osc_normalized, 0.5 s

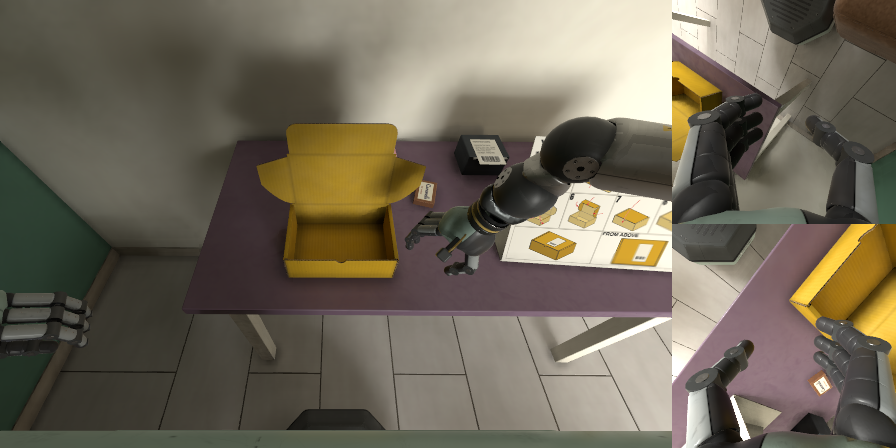R 458 -198 136, 17 26 -95, 65 70 30, 70, tips 0 -45 145, 23 44 146, 0 43 146, -23 44 146. L 274 416 191, 14 -40 -91, -30 86 -42, 50, tips 0 35 145, 23 -33 147, 0 -33 146, -23 -33 146. Base. Head 0 52. Camera 128 1 658, 61 0 -79, 0 -100 0

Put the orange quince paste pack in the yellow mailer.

[-0.249, -0.291, 0.022, 0.057, 0.036, -0.514, -0.13, 0.000, 0.000, 0.000, 0.000, 0.000, 0.000, 0.000, 0.000, 0.000, 0.000, 0.000, 0.000, 0.000, 0.000, 0.000, 0.000, 0.000, 0.000, 0.21, 0.000, 0.000, 0.000, 0.000, 0.000, 0.000, 0.000, 0.000, 0.000, 0.000, 0.000, 0.000, 0.000, 0.000, 0.000, 0.000, 0.000]
